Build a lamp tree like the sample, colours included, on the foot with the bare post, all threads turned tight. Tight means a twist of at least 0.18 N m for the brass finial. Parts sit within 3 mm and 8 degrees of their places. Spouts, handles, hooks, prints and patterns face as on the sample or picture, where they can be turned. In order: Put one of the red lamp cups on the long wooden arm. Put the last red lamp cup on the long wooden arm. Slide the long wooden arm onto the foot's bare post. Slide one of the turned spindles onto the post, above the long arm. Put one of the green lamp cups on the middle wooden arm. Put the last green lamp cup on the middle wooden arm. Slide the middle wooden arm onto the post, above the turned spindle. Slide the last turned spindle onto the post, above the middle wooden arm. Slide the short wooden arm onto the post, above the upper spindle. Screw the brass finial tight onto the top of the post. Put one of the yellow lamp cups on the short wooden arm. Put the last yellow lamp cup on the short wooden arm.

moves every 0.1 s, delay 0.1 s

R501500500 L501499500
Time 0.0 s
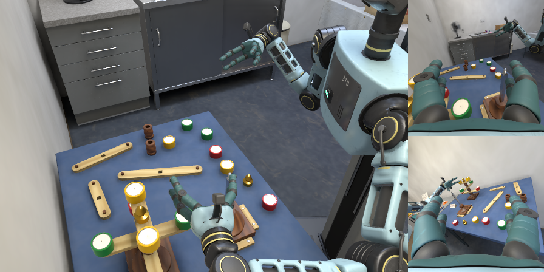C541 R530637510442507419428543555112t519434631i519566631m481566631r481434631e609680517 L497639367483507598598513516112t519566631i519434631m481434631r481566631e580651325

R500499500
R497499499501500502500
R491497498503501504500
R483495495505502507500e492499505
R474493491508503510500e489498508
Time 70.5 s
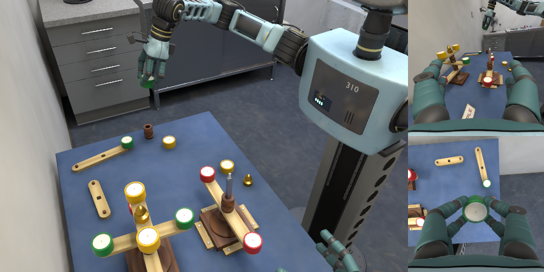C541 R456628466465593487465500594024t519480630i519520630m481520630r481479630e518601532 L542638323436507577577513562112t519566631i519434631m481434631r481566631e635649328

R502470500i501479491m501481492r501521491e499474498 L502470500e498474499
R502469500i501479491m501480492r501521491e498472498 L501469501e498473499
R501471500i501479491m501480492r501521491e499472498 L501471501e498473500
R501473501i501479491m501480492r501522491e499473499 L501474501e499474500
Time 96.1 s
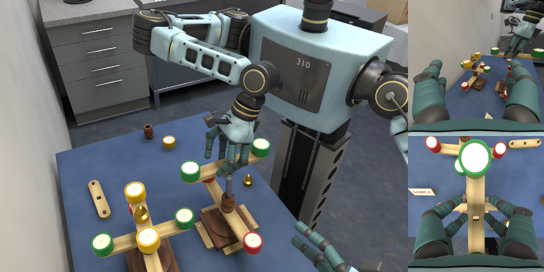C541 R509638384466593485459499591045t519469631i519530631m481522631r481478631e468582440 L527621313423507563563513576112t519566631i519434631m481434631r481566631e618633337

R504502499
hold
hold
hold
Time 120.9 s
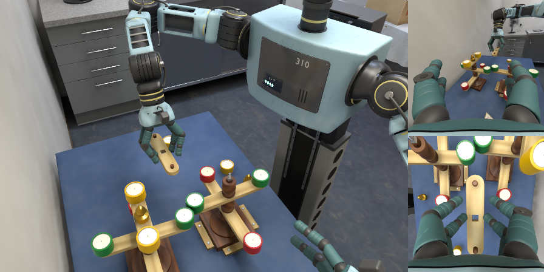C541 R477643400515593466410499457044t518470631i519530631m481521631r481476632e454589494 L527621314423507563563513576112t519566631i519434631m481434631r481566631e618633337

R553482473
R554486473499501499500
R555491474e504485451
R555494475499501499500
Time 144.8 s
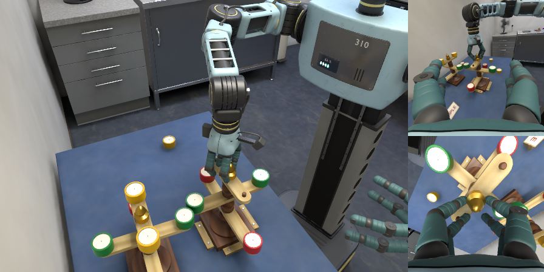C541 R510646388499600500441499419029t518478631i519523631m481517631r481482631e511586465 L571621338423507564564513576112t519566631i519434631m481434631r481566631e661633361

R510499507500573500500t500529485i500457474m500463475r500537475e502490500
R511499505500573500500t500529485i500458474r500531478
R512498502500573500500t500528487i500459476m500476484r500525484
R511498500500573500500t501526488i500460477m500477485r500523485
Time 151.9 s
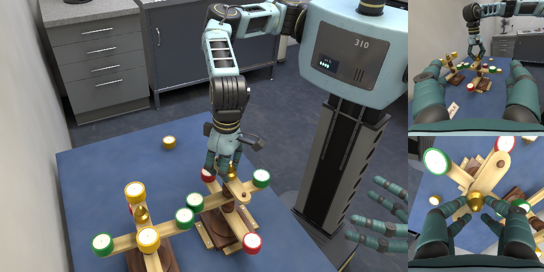C541 R510646388498600499434499425025t519479631i519520631m481512629r481489629e511585465 L571621338423507564564513576112t519566631i519434631m481434631r481566631e661633361

R510499507500572500500t500529485i500458474e501493501
R511498505500573500500t500526488i500462478m500480487r500520487
R511498502500573500500t500523489i500465480m500483489r500517489
R511498500500573500500t500522490i500466482m500484491r500516490
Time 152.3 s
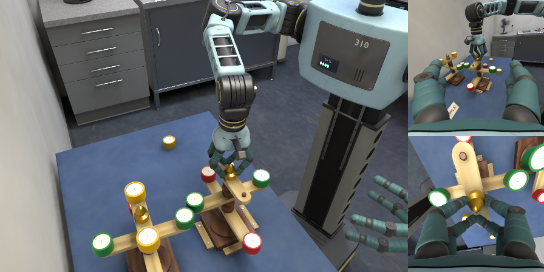C541 R514646390498600501400498503023t518481631i519520631m481505626r481495626e511583465 L571621338423507563564513576112t519566631i519434631m481434631r481566631e661633361

R511498498499573500500t500521491i500467483m500485491r500515491
R510498496499573500500i500468484m500486492r500514492
R508498493499573500500
R506498492500573500500i500469484m500487492r500513492
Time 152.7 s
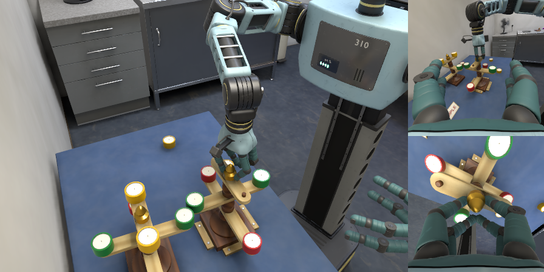C541 R517646388500600502440498580023t518481631i519520631m481506626r481495626e514581463 L571621338423507563564513576112t519566631i519434631m481434631r481566631e661633361

R503498491500573500500t500520492i500469485m500487493e513495487
R502498490500573500500e513496488
R499498490499573501500
R496498491499573501500
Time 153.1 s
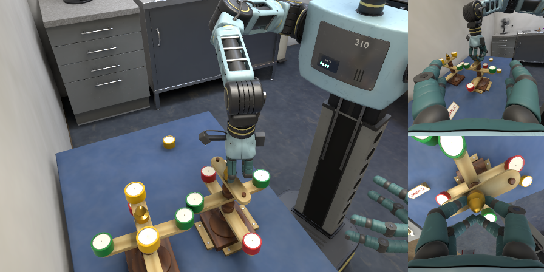C541 R518646384501600502524498597023t518481631i519520631m481506626r481495626e517580459 L571621338423507563564513576112t519566631i519434631m481434631r481566631e661633361

R494498493500573501500t500519492i500470485m500488493r500512493
R492498494500573500500
R491498496500573500500
R489498498500573501500
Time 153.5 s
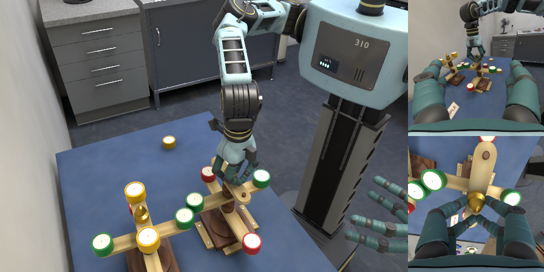C541 R515646381502600500591498542023t518481631i519520631m481506626r481495626e520580457 L571621338423507563564513576112t519566631i519434631m481434631r481566631e661633361

R489498501500573501500
R489498503500573501500
R490498506500573501500e502492501
R491498508500572500500e502490502
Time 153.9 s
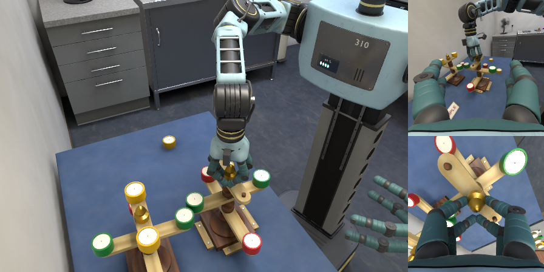C541 R511646381501600499590499456023t518480631i519520631m481506626r481495626e520579457 L571621338423507563564513576112t519566631i519434631m481434631r481566631e661633361

R492498510500572500500
R494498510500569500500
R496498508500549500500
hold
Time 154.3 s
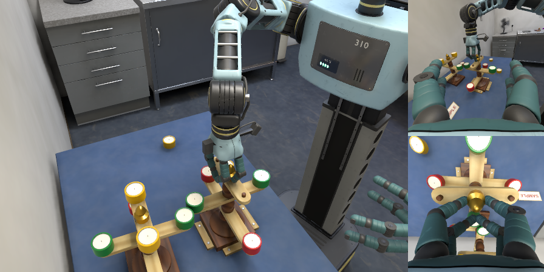C541 R509646384500600498531498405023t518480631i519520631m481506626r481495626e520574459 L571621338423507564564513576112t519566631i519434631m481434631r481566631e661633361

Ri499469485m500487493r500513493
R500498502
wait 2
Rt501515495i499476490m500490495r500510495
Rt500505498i500491497m500497498r500503498
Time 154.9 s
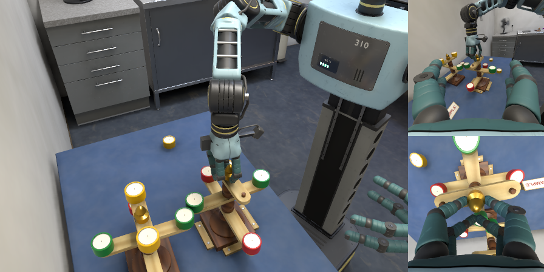C541 R509646384500600498525498403023t518480631i519520631m481506626r481495626e520574459 L571621338423507563564513576112t519566631i519434631m481434631r481566631e661633361

Rt500499500i500501500m500501500r500499500
R501498501500496500500t500497500i500503500m500503500r500497500
R502498498500475500500t500496500i500505500m500505500r500495500
R504499495500451500500t500494500i500505500m500512503r500487503
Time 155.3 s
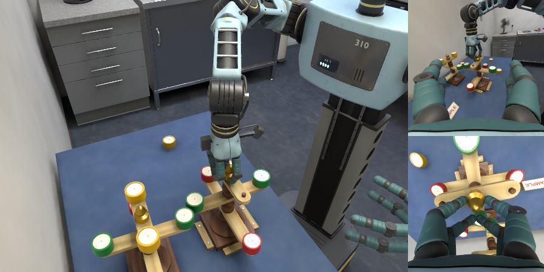C541 R509646384500600498528498404029t518477631i519523632m481508627r481492627e520574459 L571621338423507563564513576112t519566631i519434631m481434631r481566631e661633361

R506500494500435500500m500514504r500486504
R508500494500429500500t500499500i500501499m500512503r500487503
R510500496500428500500m500508502r500492502
R512499498500427500500t500502500i500499500m500505501r500495501
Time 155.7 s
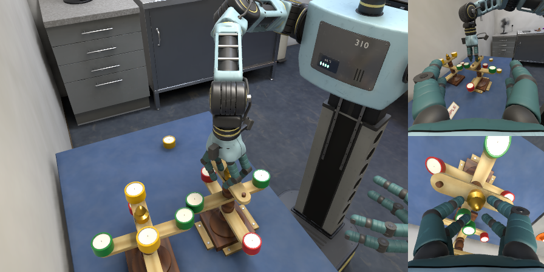C541 R511646381501600499587498450037t518473631i519526631m481521630r481479630e521579457 L571621338423507563564513576112t519566631i519434631m481434631r481566631e661633361

R512500501500427500500r500497501
R512500503500427500500
R511500506500427500500
R510499508500427500500e497500503
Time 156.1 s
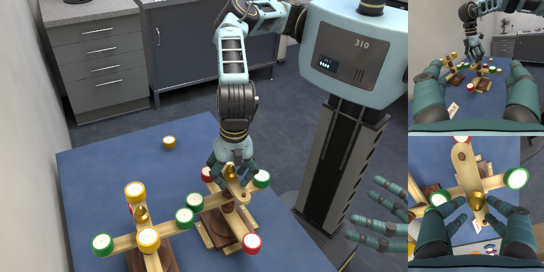C541 R515646380501600500593499536035t518474631i519526631m481524631r481475631e520581457 L571621338423507563564513576112t519566631i519434631m481434631r481566631e661633361

R508499510500427500500
R506499512500428500500
R504500513500428499500m500501500
R501499513500428499500
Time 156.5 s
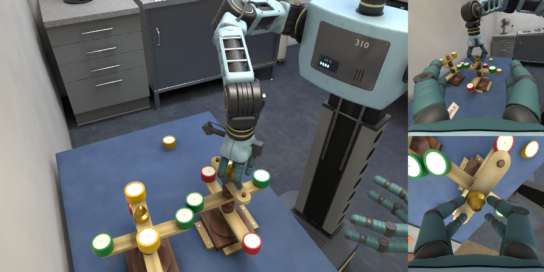C541 R518646383501600501531498595035t518474631i519526631m481525631r481475631e517580459 L571621338423507564564513576112t519566631i519434631m481434631r481566631e661633361

R498499513500427500500
R496499512500427500500
R495500511500427500500
R493500510500428499500e493503508
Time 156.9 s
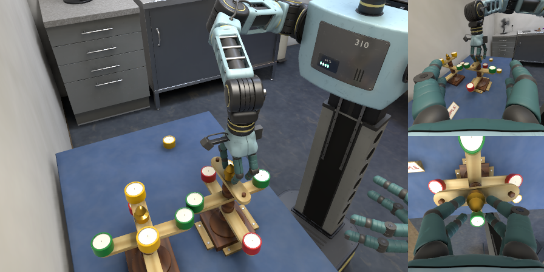C541 R517646387499600502446498584035t518474631i519526631m481525631r481475631e514582463 L571621338423507564564513576112t519566631i519434631m481434631r481566631e661633361

R491499508500428499500
R490499506500427500500
R489499504500427500500
R489500501500427500500
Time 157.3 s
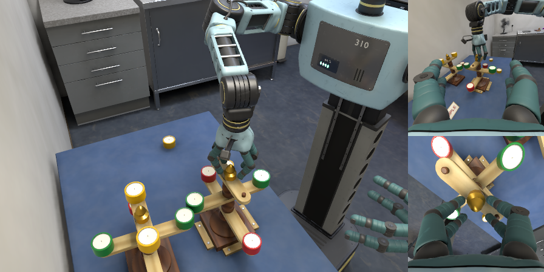C541 R514646389498600501401498511035t518474631i519526631m481525631r481475631e511583466 L571621338423507563564513576112t519566631i519434631m481434631r481566631e661633361

R489500498500427500500
R490500496500427500500
R492499494500427500500
R494499493500432500500
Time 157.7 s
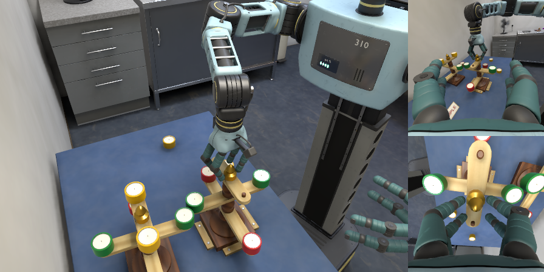C541 R510646388498600500429498430035t518474631i519526631m481525631r481475631e511586465 L571621338423507563564513576112t519566631i519434631m481434631r481566631e661633361

R497499495500452500500
hold
R500500501500492500500
hold
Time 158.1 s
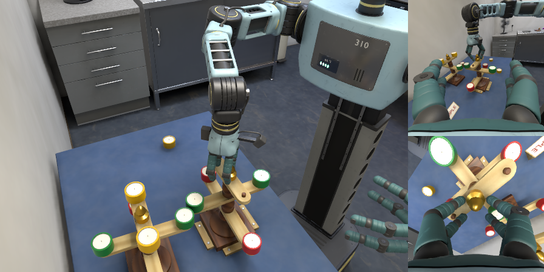C541 R509646386499600499474499403035t518474631i519526631m481525631r481475631e512587464 L571621338423507563564513576112t519566631i519434631m481434631r481566631e661633361

hold
hold
Rt500505500i500494500m500495500r500505500
R500499502500501500500m500491500
Rt500505500i500494500m500496500r500505500
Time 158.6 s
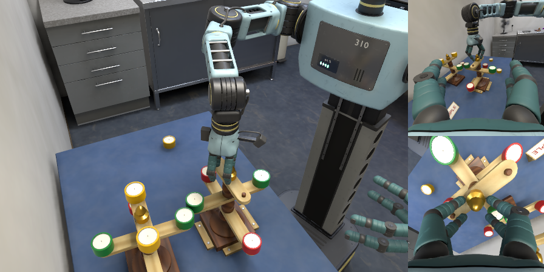C541 R509646386499600499475499403030t518477631i519523631m481524631r481477631e512587464 L571621338423507563564513576112t519566631i519434631m481434631r481566631e661633361

R501499503499505500500t500499500i500499499m500496500r500505500
R502499505499525500500t500501500i500497499m500500501r500501500e499496502
R504499509500548500500t500513495i500479492m500482493r500518493e498494505
R506499510500565500500t500526489i500462480m500466481r500533481e499491504
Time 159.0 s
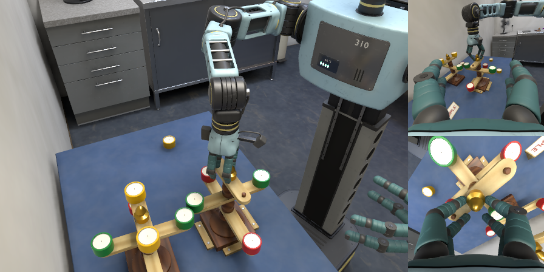C541 R509646387499600499459498409028t518478631i519522631m481519631r481481631e511586465 L571621338423507563564513576112t519566631i519434631m481434631r481566631e661633361

R508499510500571500500t500532482i500454468m500459470r500541470
R510499508500573500500t500530485i500456471m500472480r500527480
R511498506500573500500i500457472m500474482r500526482
R512498503500573500500t500528487i500459474m500476484r500524484
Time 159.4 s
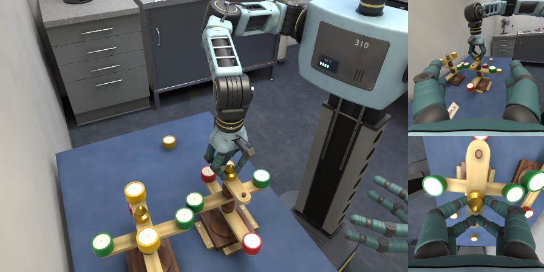C541 R512646389498600500404498471022t518480630i519519631m481505625r481495625e511584466 L571621338423507564564513576112t519566631i519434631m481434631r481566631e661633361

R512498500499573500500t500527487i500459475
R511498498499573500500t501526488i500460476m500477485r500523485
R510498496499573500500i500461477m500478486r500522486
R508498493500573500500t501525489e511495489
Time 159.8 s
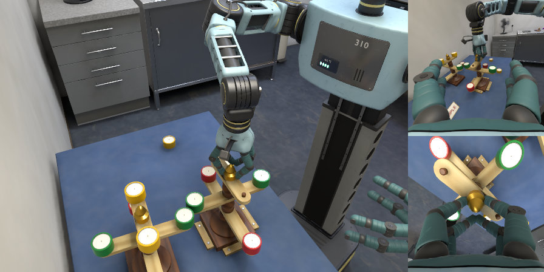C541 R516646389499600501417498556023t518480630i519519631m481505626r481495626e513582464 L570621338423507564564513576112t519566631i519434631m481434631r481566631e661633361

R506498492500573500500t500525489i500462478m500479486r500521486e512495488
R504498491499573500500i500463479m500480487r500521487e511496488
R501498490499573500500e511498489
R499498490499573501500t500524490r500520488
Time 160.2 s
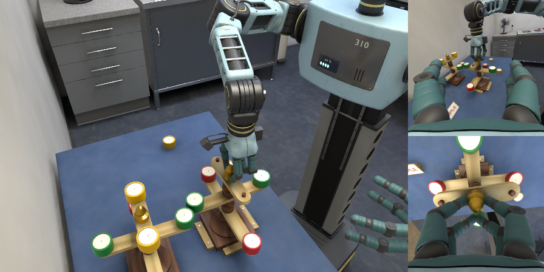C541 R518646385501600502491498600023t519480630i519519631m481505626r481495626e516581460 L571621338423507563564513576112t519566631i519434631m481434631r481566631e661633361

R496498491500573501500
R494498492500573501500t500523490i500464480m500481488
R492498494500573500500r500519488
R491498496499573500500
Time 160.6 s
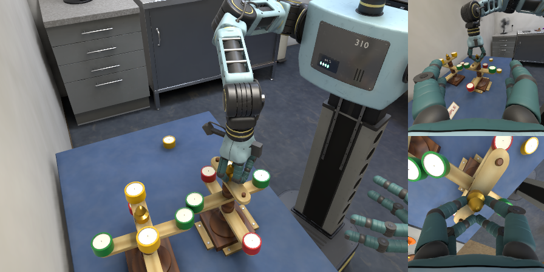C541 R516646381502600501572498569023t519480630i519519631m481505626r481495626e520580457 L571621338423507563564513576112t519566631i519434631m481434631r481566631e661633361

R489498498500573501500
R489498501500572501500
R489498503500572501500
R490498506500573500500
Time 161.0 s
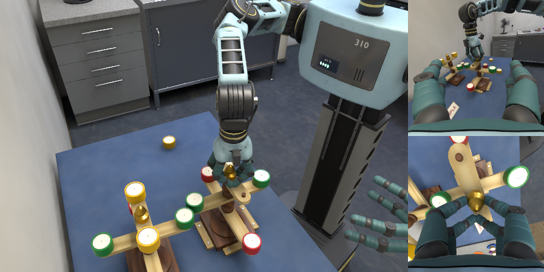C541 R513646380501600499599498488023t519480630i519519631m481505626r481495626e520579457 L571621338423507563564513576112t519566631i519434631m481434631r481566631e661633361

R490498508500573500500e502490502
R492498510500573500500
R494498511500569500500
R497498509500548500500
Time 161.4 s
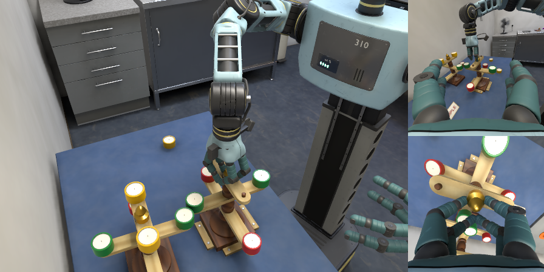C541 R509646382500600498554498416023t519480630i519519631m481505626r481495626e520575459 L571621338423507564564513576112t519566631i519434631m481434631r481566631e661633361

hold
R500498503501507500500
hold
R500498502
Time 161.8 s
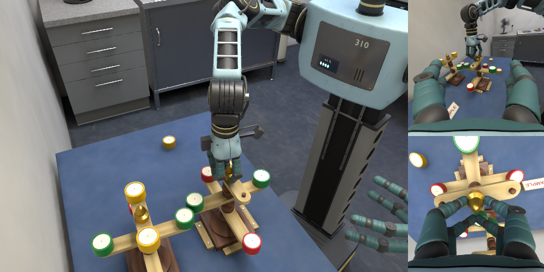C541 R509646384499600498525499403023t519480630i519519631m481505626r481495626e520574459 L571621338423507563564513576112t519566631i519434631m481434631r481566631e661633361

R500498502500500500500
Rt500517494i500472487m500486492r500514492
Rt500506499i500490497m500495498r500505498
Rt500499500i500501500m500501500r500499500
R500498502t500497500i500503500m500503500r500497500
R500498501500495500500t500495500i500505500m500505500r500495500
R502499498500475500500t500494500i500505500m500513503r500487503
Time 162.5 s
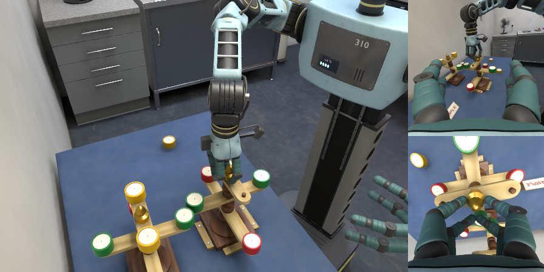C541 R509646384499600499526499403030t519476631i519523631m481508627r481491627e520574459 L571621338423507563564513576112t519566631i519434631m481434631r481566631e661633361

R504499495500451500500m500514503r500486503
R507500494500435500500t500500501i500501500m500513503r500487503
R509500494500429500500t500502500m500509502r500492502
R510500496500427500500
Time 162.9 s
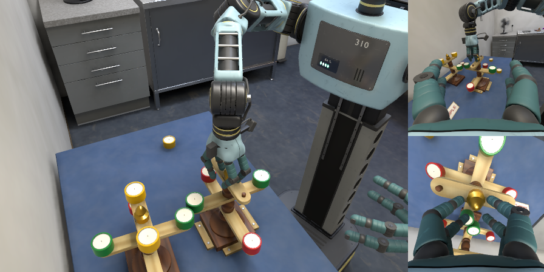C541 R511646381500600499580499441036t519474631i519526631m481522630r481477630e520578457 L571621338423507563564513576112t519566631i519434631m481434631r481566631e661633361

R511499498500427500500r500497501
R512500501500427500500
R512500503500427500500
R511500506500427500500
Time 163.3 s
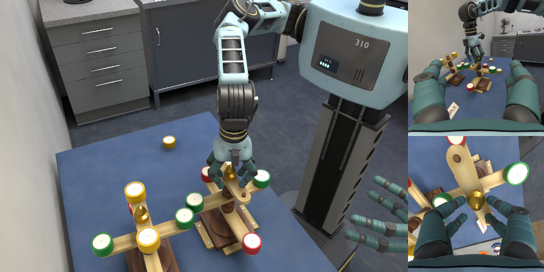C541 R515646380501600500597499525035t519475631i519526631m481525631r481475631e520580457 L571621338423507563564513576112t519566631i519434631m481434631r481566631e661633361

R509499508500428499500
R508499510500428499500
R506499512500428500500e493501506
R504500513500427500500e493500507
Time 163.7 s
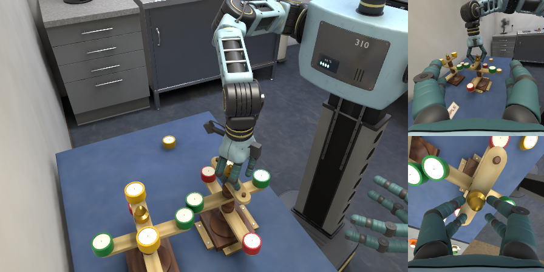C541 R517646383501600501542498591035t519475631i519526631m481525631r481475631e518581459 L571621338423507563564513576112t519566631i519434631m481434631r481566631e661633361

R501499513500427500500e493499508
R499499513500427500500
R496499512500427500500
R495500511500427500500
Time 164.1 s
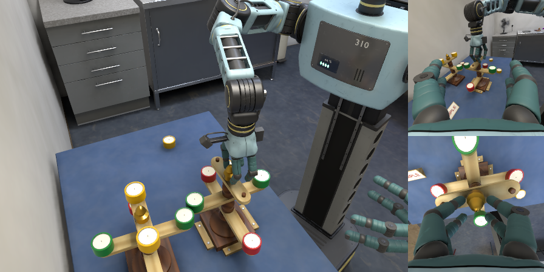C541 R517646387499600502456498590035t519475631i519526631m481525631r481475631e515581462 L571621338423507564564513576112t519566631i519434631m481434631r481566631e661633361

R492499510500427499500
R491500508500428499500
R490499506500428500500
R489500503500427500500
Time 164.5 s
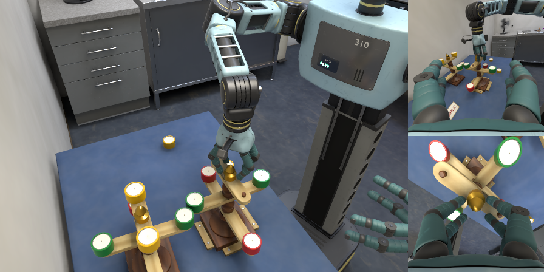C541 R514646389499600501403499522035t519475631i519526631m481525631r481475631e511583465 L571621338423507563564513576112t519566631i519434631m481434631r481566631e661633361

R489500501500427500500
R489500498500427500500
R490499496500427500500e502506497
R492499494500427500500e505503493
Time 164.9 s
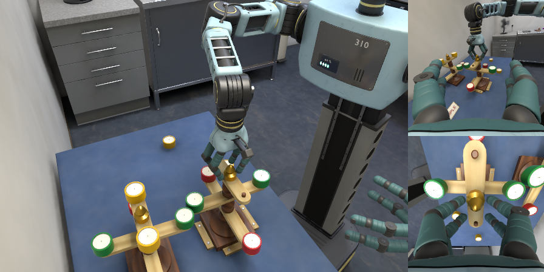C541 R510646388498600500421499438035t519475631i519526631m481525631r481475631e511586465 L571621338423507563564513576112t519566631i519434631m481434631r481566631e661633361

R494499493500431500500e506504492
R497499495500452500500
R499500499500476500500
R500500501
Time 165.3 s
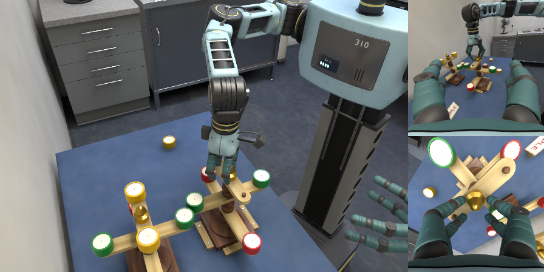C541 R509646386499600499474499404035t519475631i519526631m481525631r481475631e512587464 L571621338423507563564513576112t519566631i519434631m481434631r481566631e661633361

hold
hold
Rt500505500i500494500m500495500r500506500
Rt500504500i500495499m500496500r500505499
Rt500513496i500479493m500480494r500520493
